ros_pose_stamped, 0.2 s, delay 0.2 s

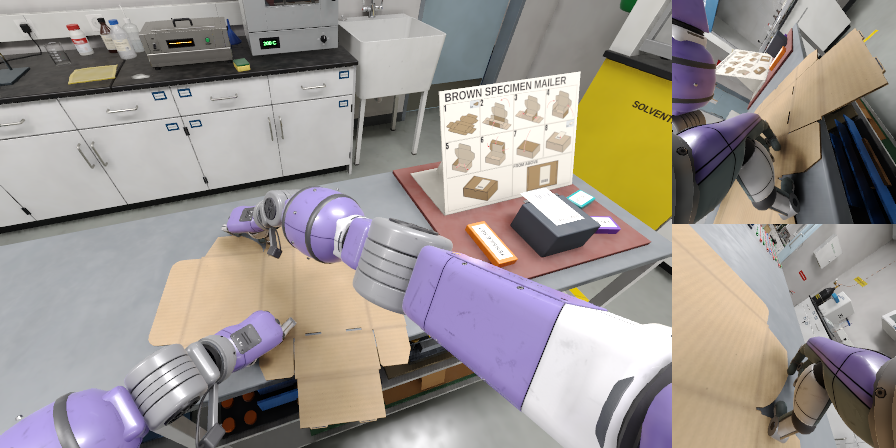R 676 32 2, 35 -5 -93, 47 87 13, 27, tips 16 18 106, 16 76 107, 6 43 74, -10 40 66. L 404 34 1, 37 1 -93, -35 93 -13, 28, tips 16 -17 106, 16 -77 107, 6 -44 74, -10 -40 66. Base. Head -17 46. Camera 144 -23 560, 67 -21 -72, -30 -96 0
right_pose: {position: {x: 0.6758, y: 0.0320, z: 0.0023}, orientation: {x: 0.250, y: 0.951, z: 0.023, w: 0.179}}
right_gripper: {position: 0.0271}
right_thumb: {thumb_x: 0.0164, thumb_y: 0.0177, thumb_z: 0.1063}
right_index: {index_x: 0.0162, index_y: 0.0764, index_z: 0.1073}
right_middle: {middle_x: 0.0058, middle_y: 0.0432, middle_z: 0.0739}
right_ring: {ring_x: -0.0098, ring_y: 0.0403, ring_z: 0.0664}
left_pose: {position: {x: 0.4037, y: 0.0337, z: 0.0014}, orientation: {x: -0.189, y: 0.964, z: -0.030, w: 0.184}}
left_gripper: {position: 0.0279}
left_thumb: {thumb_x: 0.0161, thumb_y: -0.0173, thumb_z: 0.1065}
left_index: {index_x: 0.0162, index_y: -0.0766, index_z: 0.1074}
left_middle: {middle_x: 0.0060, middle_y: -0.0438, middle_z: 0.0738}
left_ring: {ring_x: -0.0101, ring_y: -0.0403, ring_z: 0.0659}
base: {forward: 0.0000, left: 0.0000, turn_left: 0.000}
head: {pan: -0.301, tilt: 0.800}

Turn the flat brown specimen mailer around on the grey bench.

right_pose: {position: {x: 0.6826, y: -0.0123, z: -0.0005}, orientation: {x: 0.284, y: 0.943, z: 0.020, w: 0.174}}
right_gripper: {position: 0.0272}
right_thumb: {thumb_x: 0.0164, thumb_y: 0.0173, thumb_z: 0.1060}
right_index: {index_x: 0.0162, index_y: 0.0765, index_z: 0.1073}
right_middle: {middle_x: 0.0058, middle_y: 0.0432, middle_z: 0.0738}
right_ring: {ring_x: -0.0098, ring_y: 0.0395, ring_z: 0.0659}
left_pose: {position: {x: 0.4548, y: 0.0678, z: -0.0010}, orientation: {x: -0.190, y: 0.964, z: -0.031, w: 0.185}}
left_gripper: {position: 0.0283}
left_thumb: {thumb_x: 0.0160, thumb_y: -0.0172, thumb_z: 0.1065}
left_index: {index_x: 0.0159, index_y: -0.0769, index_z: 0.1075}
left_middle: {middle_x: 0.0068, middle_y: -0.0439, middle_z: 0.0736}
left_ring: {ring_x: -0.0094, ring_y: -0.0403, ring_z: 0.0660}
base: {forward: 0.0000, left: 0.0001, turn_left: 0.000}
head: {pan: -0.300, tilt: 0.800}
